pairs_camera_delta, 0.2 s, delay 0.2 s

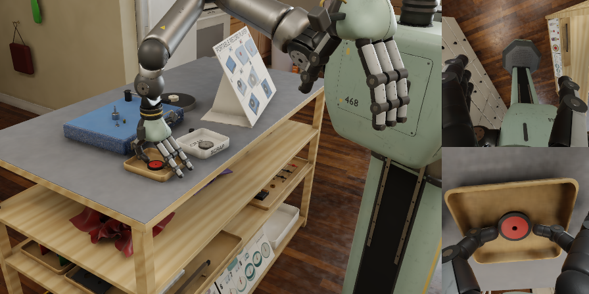R -182 50 1138, 0 90 44, 87 22 -44, 45, tips 0 -32 129, 23 101 131, 0 31 131, -23 100 131. L 176 -70 579, -3 89 45, -58 -38 72, 126, tips 0 76 145, 23 -74 147, 0 -74 147, -23 -74 147. Camera 573, 3 -89 -45

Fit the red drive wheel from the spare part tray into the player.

R: position x=+0 y=+2 z=+1 rotation rx=-0.1 ry=-0.1 rz=+0.0 grip=-20 thumb thumb_x=+0 thumb_y=+7 thumb_z=-1 index index_x=+0 index_y=-2 index_z=+2 middle middle_x=+0 middle_y=-8 middle_z=-2 ring ring_x=+0 ring_y=-1 ring_z=+1 | L: position x=+1 y=+0 z=+0 rotation rx=+0.1 ry=-0.1 rz=+0.0
